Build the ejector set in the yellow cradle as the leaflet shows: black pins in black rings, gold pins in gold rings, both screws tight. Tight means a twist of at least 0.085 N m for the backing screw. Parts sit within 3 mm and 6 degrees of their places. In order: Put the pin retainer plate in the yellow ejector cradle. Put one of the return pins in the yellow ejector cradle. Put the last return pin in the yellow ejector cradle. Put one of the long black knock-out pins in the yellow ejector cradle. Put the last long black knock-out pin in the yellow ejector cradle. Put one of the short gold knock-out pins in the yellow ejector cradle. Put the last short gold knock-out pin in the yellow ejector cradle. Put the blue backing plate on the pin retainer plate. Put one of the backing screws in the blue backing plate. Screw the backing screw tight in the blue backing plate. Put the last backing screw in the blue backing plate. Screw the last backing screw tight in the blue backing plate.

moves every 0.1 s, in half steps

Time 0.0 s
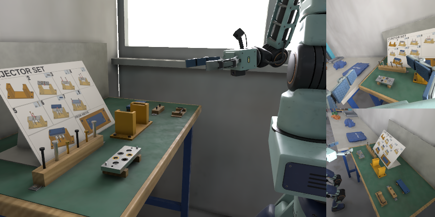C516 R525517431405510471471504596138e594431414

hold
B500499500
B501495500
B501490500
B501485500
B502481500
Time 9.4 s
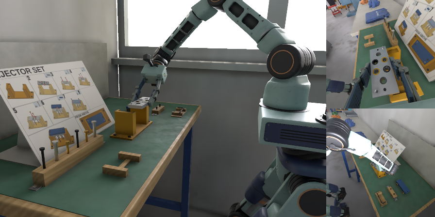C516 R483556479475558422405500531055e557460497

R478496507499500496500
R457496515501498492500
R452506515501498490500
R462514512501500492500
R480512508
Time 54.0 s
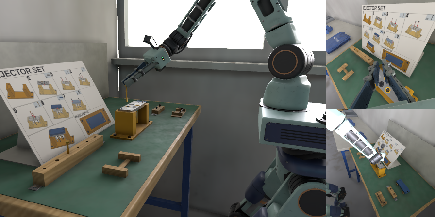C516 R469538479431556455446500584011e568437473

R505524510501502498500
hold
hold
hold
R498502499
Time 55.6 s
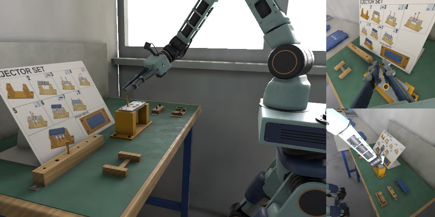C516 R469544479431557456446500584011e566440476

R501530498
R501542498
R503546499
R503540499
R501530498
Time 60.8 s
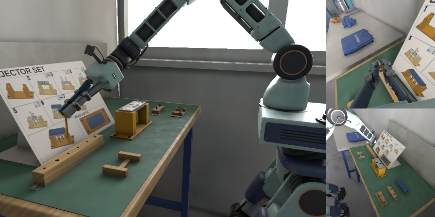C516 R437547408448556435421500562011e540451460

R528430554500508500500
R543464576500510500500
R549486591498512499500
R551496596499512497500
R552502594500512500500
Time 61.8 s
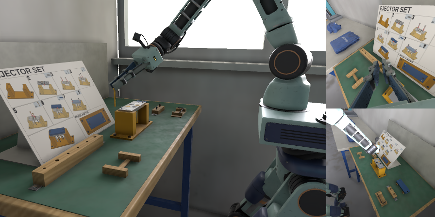C516 R464536457434555450439500579011e566436467

R551502596501514498500
R550500594501512498500
R550502594500514500500
R549506589500514500500
R535518563
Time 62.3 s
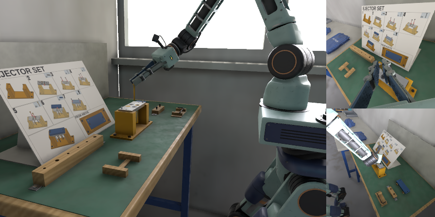C516 R476536479428555458449500586011e573434471

R519532536500504500500
R506526515
hold
hold
hold
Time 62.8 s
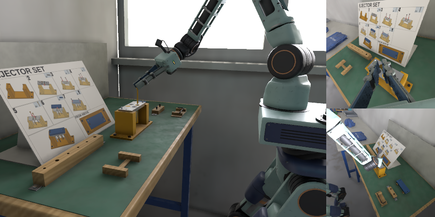C516 R479541484427556459451500587011e572436474

hold
R499504497
R499510496
R501512498
R500510500
R500510500
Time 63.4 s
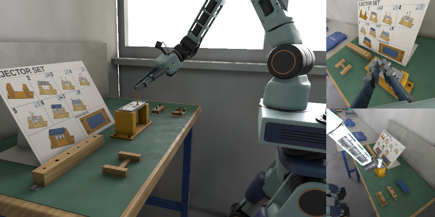C516 R479543484427555459451500587011e571437475

R501510498
hold
R500502500
hold
hold
R500516500
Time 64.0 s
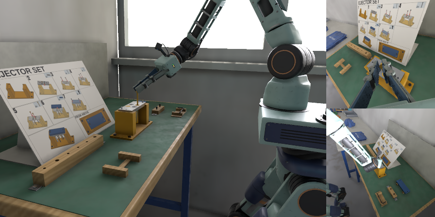C516 R479544484427555459451500587011e570438476

R500530500
R500542500
R501544498
R501540498
R501532498
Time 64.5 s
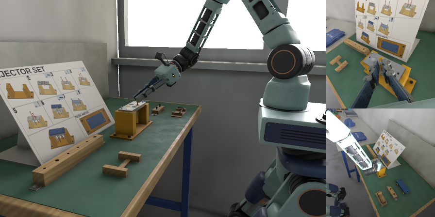C516 R479553484427555459451500587011e566443482

R501516498
R499504497
hold
hold
R499500497500500500510
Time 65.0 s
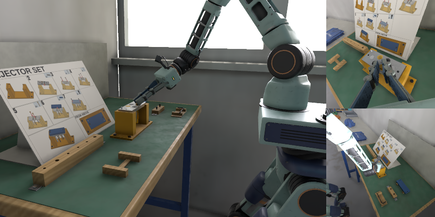C516 R479557484427556460451499587010e565444483

R499500497500500500509
hold
R499500502
hold
hold
hold
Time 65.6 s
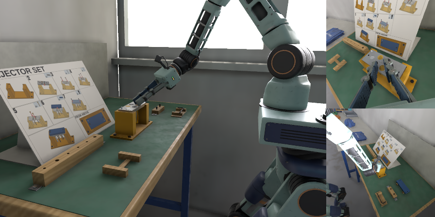C516 R478557484427556460451499587020e565444483

R494476506500498500500
R485456512500494500540
R475460517500482500540
R467476520500470500540
R466492526500466500540
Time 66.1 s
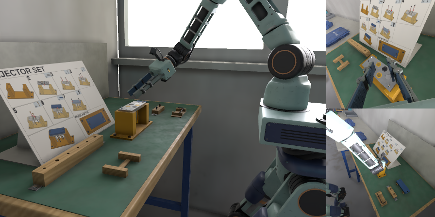C516 R474549487433556451440499580044e563445483

R468498525500466500536
R467500522500466500500
R467500522500466500500
R469502521500466500500
R469500523500466500500
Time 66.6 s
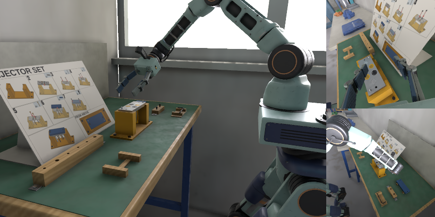C516 R466548493452557433419500558080e551460493

R467500522500466500500
R469502521499468502500
R475504517499476502500
R483506511501484503500
R492504506501492503500
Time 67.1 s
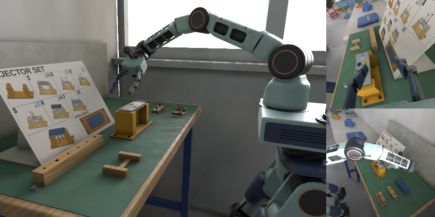C516 R459549498474557422405501532080e540482499

hold
R500498500500500500500
R500498500
hold
hold
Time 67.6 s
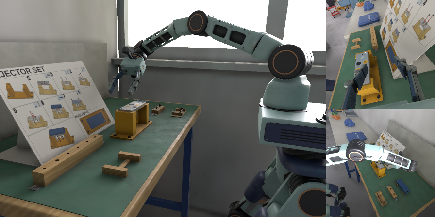C516 R458550498475557422405500531080e539484499

B500498500
B501493500
B502488500
B503484500
B504480500
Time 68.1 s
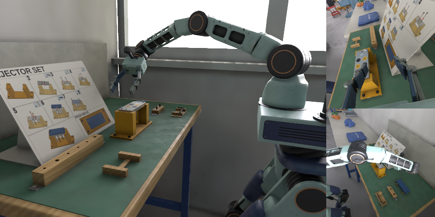C516 R459549504475558422405500531080e540484503

B504476500
B504473500
R500500500 B505469500
B506467500
B506466500
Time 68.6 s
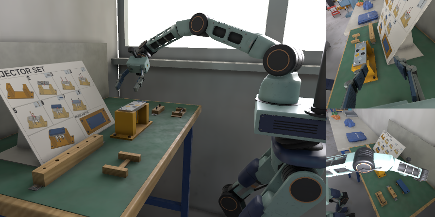C516 R462550520475557422405500531080e543484518

B506464500
B506462500
B506462500
B506463501
B506464501
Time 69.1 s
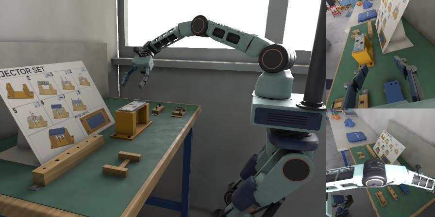C516 R466550538475557422405500531080e547484539

B506466500
B506468500
B505470500
B504474500
B504477500
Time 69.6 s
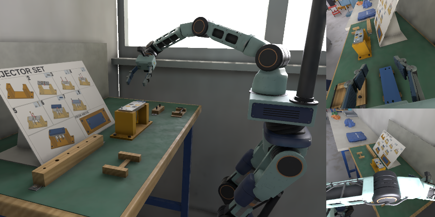C516 R469549556475557422405500530080e550484555

B503481500
B503485500
B502490500
B501494500
hold
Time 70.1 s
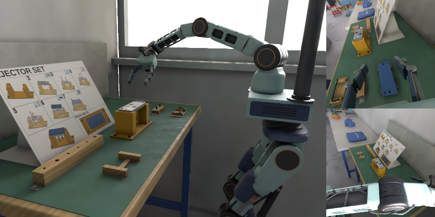C516 R470550562475557422405500530080e551484563

hold
hold
hold
hold
R500522500
R500546500
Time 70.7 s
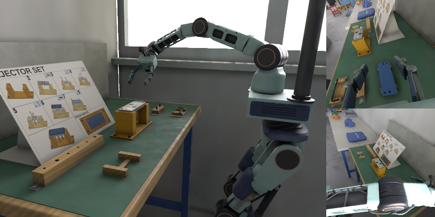C516 R470551562475557422405500530080e551485563

R501570503
R501580503
R501572503
R499550502
R500524500
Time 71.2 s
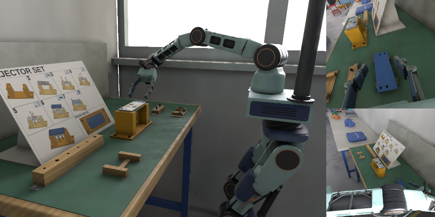C516 R470569563475557422405500530080e549495565

R500508500
R500500500
hold
R501502498
R498514493
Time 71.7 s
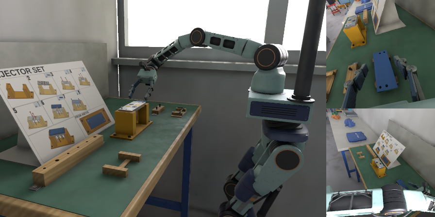C516 R470570563475557422405500530080e549495565

R494528487
R493534485
R494530487500498500500
R496518492
hold
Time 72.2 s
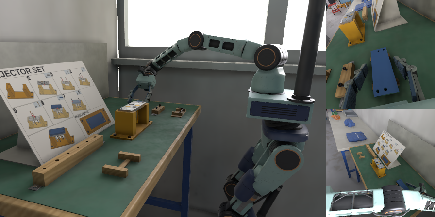C516 R469577560476557422404500530080e547500565

hold
R500500500502500501460
R500500500502500501460
R500500500500500500460
R502500501500500500460
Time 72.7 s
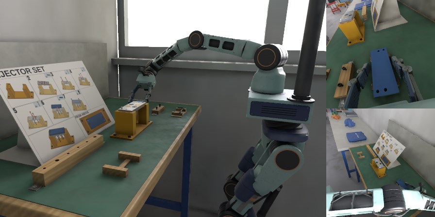C516 R469577559476558422404500529061e547499564

R500500500500500500460
R502500501500500500490
R502500501500500500490
R502500501500500500490
hold
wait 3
